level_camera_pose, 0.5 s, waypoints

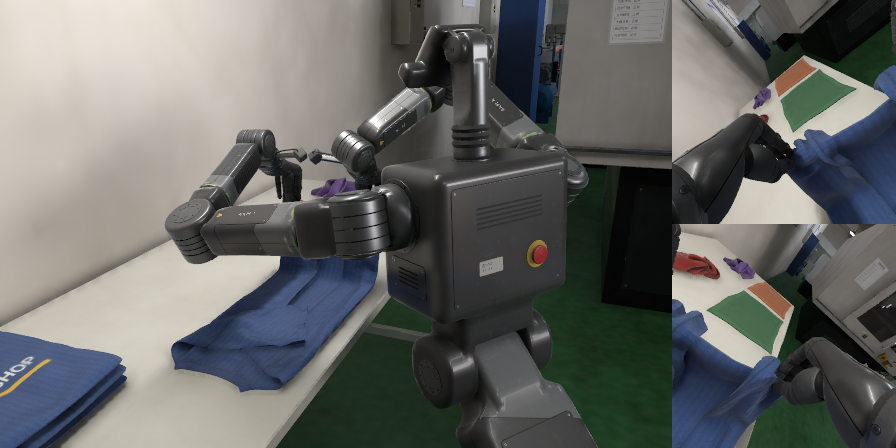R 72 418 1283, 8 98 16, 40 -18 90, 0, tips 16 38 125, 22 54 126, 4 51 127, -13 47 122, -28 49 109. L -121 418 1370, 7 99 15, -40 17 -90, 1, tips 14 -36 125, 21 -52 126, 3 -52 127, -13 -47 121, -27 -49 110. Base. Camera 1405, -1 33 94, 100 3 0
R518604571508598516540482590000t500500500i500500500m500500500r500500500l500500500 L470605593507599515460517410001t500500500i500500500m500500500r500500500l500500500 B500500500

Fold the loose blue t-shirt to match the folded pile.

R519605572t506543475i497475488m502484491l500501500 L470605593507599515460517410000t507457475i497527487m502515492 B489514500
